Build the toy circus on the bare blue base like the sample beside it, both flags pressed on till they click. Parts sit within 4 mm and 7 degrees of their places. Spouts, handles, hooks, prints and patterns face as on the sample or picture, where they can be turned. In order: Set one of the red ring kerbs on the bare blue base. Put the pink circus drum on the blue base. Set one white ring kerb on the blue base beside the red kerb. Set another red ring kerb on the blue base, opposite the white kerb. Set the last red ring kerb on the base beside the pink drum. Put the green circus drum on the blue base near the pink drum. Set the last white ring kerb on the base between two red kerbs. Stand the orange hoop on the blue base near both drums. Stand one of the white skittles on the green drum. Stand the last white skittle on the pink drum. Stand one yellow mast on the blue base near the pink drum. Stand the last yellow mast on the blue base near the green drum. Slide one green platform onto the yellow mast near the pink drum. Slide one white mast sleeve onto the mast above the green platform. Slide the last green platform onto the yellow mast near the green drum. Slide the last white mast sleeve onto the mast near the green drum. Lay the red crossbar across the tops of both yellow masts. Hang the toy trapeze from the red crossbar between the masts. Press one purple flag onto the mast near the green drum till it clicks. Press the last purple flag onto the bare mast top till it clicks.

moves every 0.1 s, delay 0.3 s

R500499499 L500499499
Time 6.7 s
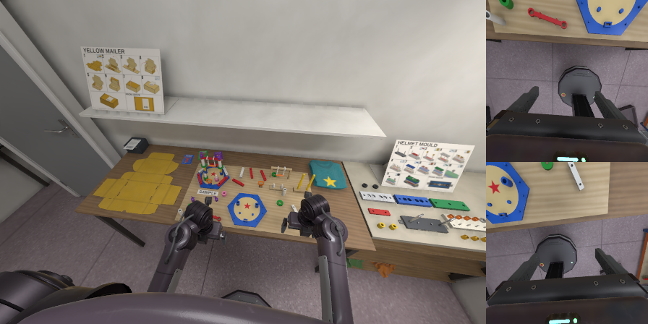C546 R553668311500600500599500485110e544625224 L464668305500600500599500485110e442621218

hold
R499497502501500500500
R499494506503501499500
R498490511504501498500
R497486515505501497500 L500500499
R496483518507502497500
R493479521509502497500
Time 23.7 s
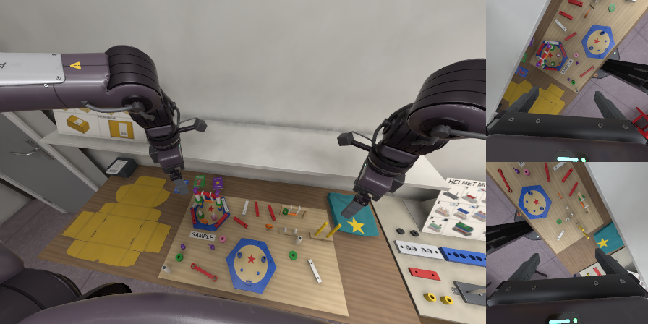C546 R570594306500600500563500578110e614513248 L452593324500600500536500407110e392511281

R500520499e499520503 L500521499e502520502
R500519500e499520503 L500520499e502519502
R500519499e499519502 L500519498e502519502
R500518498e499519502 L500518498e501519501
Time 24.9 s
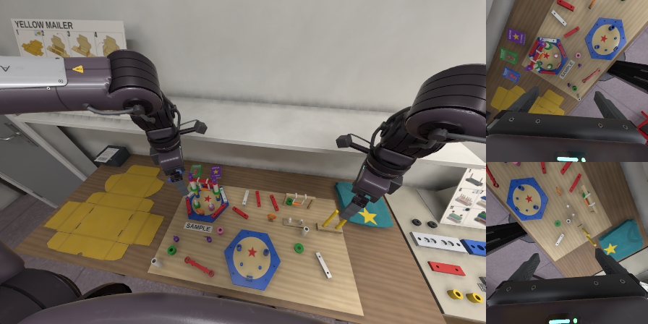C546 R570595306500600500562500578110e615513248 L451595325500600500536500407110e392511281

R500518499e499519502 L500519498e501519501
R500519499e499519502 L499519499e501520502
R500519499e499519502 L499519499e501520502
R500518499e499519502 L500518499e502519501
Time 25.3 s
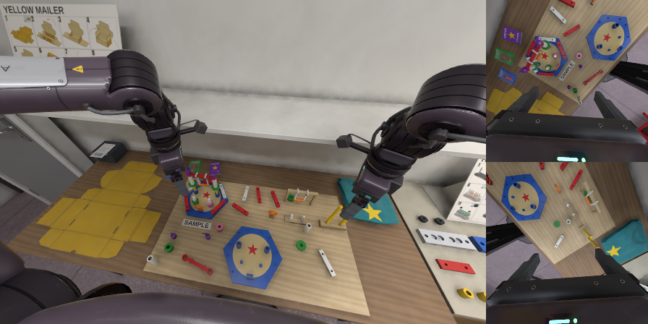C546 R570595306500600500563500578110e615513248 L452595325500600500536500407110e392511281

R500519499e499520502 L500519499e502519501
R499520499e499520502 L500520499e502520502
R499520499e499520502 L500520499e502520502
R500519498e499520502 L500518499e501520501
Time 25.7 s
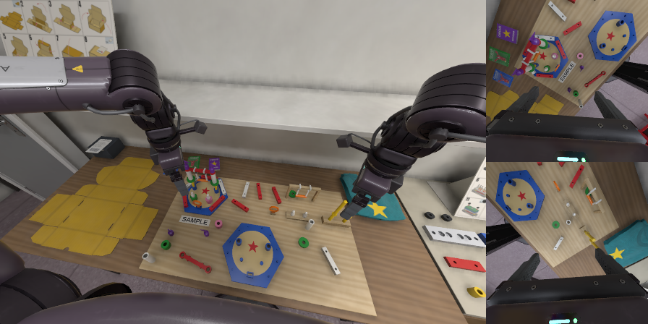C546 R570595307500600500563500578110e615513248 L451595325501600500536500407110e392511281

R500516498e499519501 L500516498e501519500
R500512499e498516500 L500512498e502516500
R500507499e498510501 L500507499e502510500
R500503499
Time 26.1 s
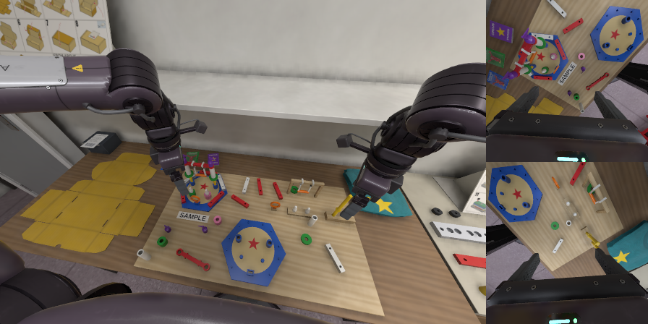C546 R570594306500600500563500578110e615513248 L452594325501600500536500407110e392511281

hold
hold
hold
hold
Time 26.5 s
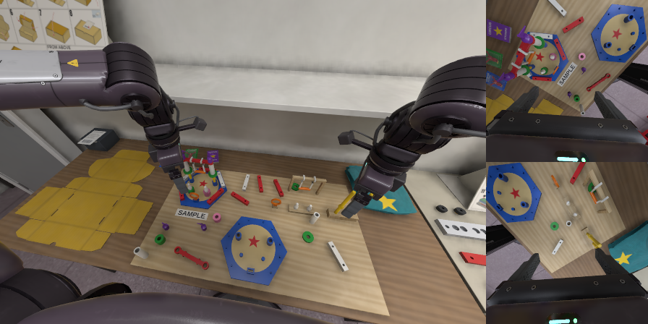C546 R570593307500600500563500578110e614512248 L452593325500600500536500407110e392510281

R495505502500501500460
R488512507500501500460
R480521514500502500460
R473528519500504500500
R468532522501504500500
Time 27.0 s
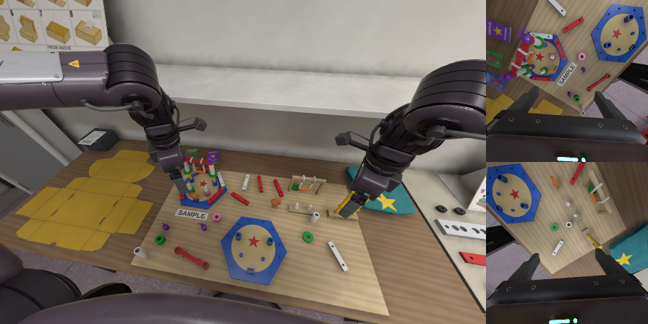C546 R567595308500600500563500577110e613512252 L452593325500600500536500407110e392510281

R467533523501504501460e475507540 L499500499
R467533522501504501460
R468534522501505500468
R468534523501505501500
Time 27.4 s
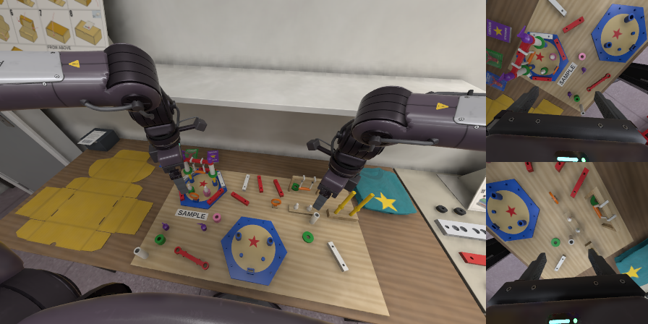C546 R554609318500600499568500574068e604514268 L452593325500600500536500407110e392510281

R468534523501504501500
R468533523501504500500e466521531
R469532524501505500500e463521528
R475528526501508500500
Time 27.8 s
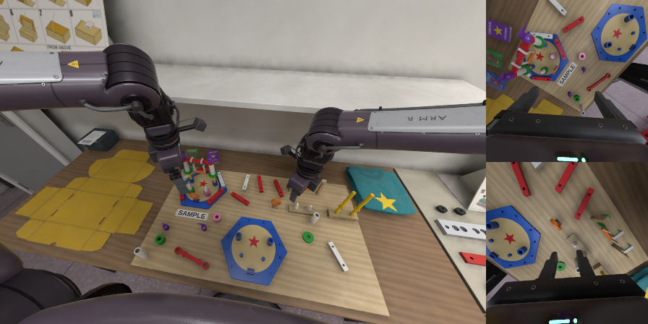C546 R540625328500600500573500569036e591522284 L451593325500600500536500407110e392510281

R484523529501511500500
R496516532501516500500
R507510534500520500500
R514506533500522500500
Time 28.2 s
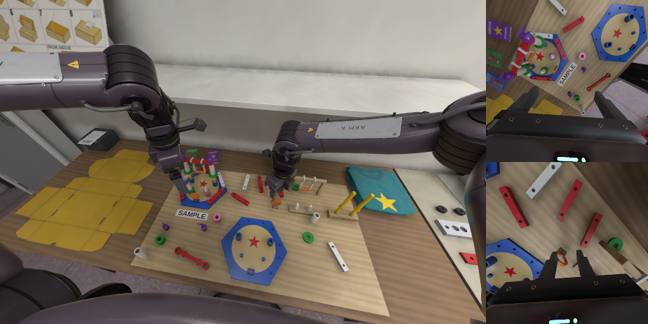C546 R528638340500600500580500559036e576532294 L452593324501600500536500407110e392511281

R516505530500521500500
R513503522501516500500
R508501512501509500500
R504499504501504500500
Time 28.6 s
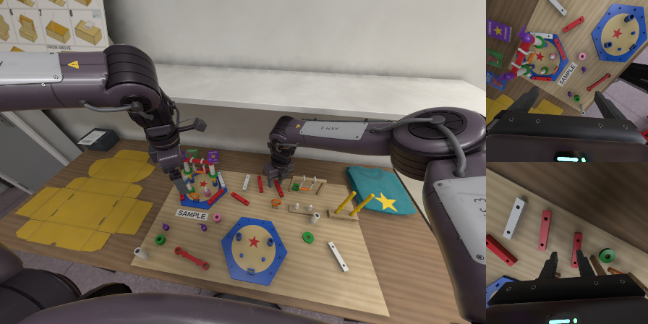C546 R533642355500600499595500531036e569540297 L452593324501600500536500407110e392511280

R502499500
hold
R501499499500500500500
hold
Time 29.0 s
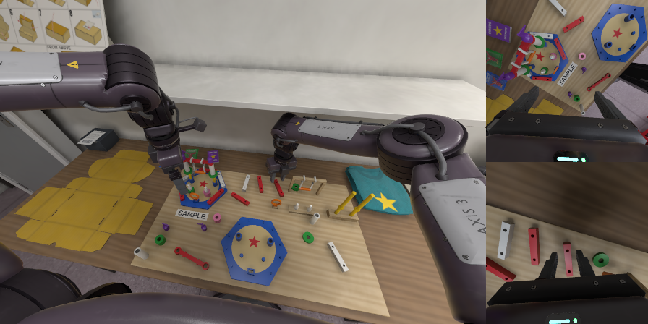C546 R535642359500600500597500522036e568542298 L452593324501600500536500407110e392511280

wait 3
R502499499
R503499499
hold
hold
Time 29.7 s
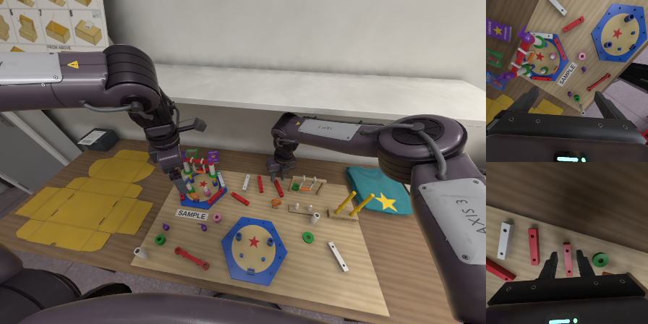C546 R535642359500600500597500522036e568542298 L452593324501600500536500407110e392511280

hold
R500498491e502496499
R499496483
R498497476503500501500
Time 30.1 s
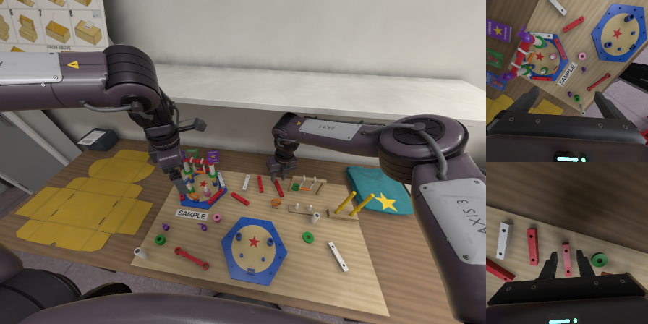C546 R535642359500600500597500522036e568542298 L452593324501600500536500407110e392511280

R499498472507500502500
R503498476513500503500
R505497483520500504500e543496480
R506497489523500506500e542498477
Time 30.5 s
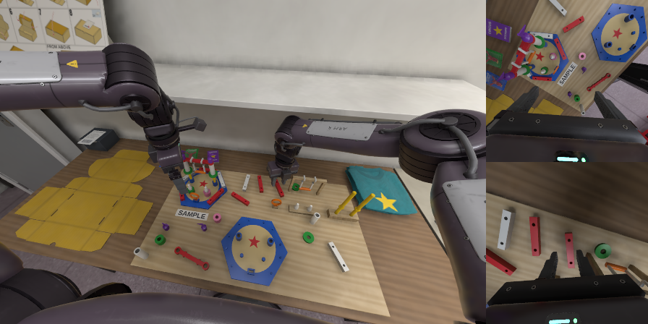C546 R535641348499600508597500522036e579538294 L452593324501600500536500407110e392510280

R507497491524500506500e538502476
R506498493522500506500e535511476
R505501495519500505500e530521479
R505504497513500503500e520518485
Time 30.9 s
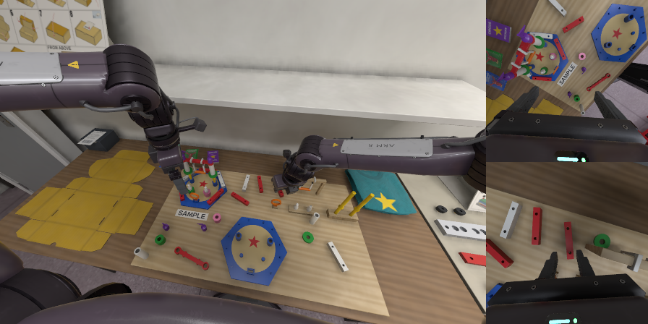C546 R537640345492592538598500522036e597537285 L451593325501600500536500407110e392511281

R503506498507500501500e509511492
R501504499e502505498
Re500503500
hold
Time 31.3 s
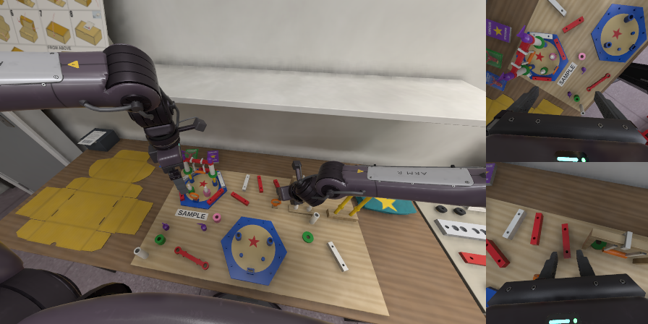C546 R538641343487582556598500522036e606544278 L451593325500600500536500407110e392511281

hold
R499499500497500499500
R498498501493500499500
R495498502487500497500 L500500499
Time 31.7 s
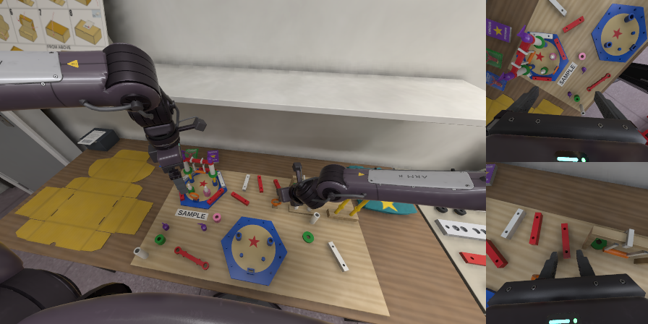C546 R539642343487582556598500522036e607544277 L451593325501600500536500407110e392510281

R494500503481500496500
R493501504478500495500
R493501505477500495500e459496527
R495500509479500495500e456497525
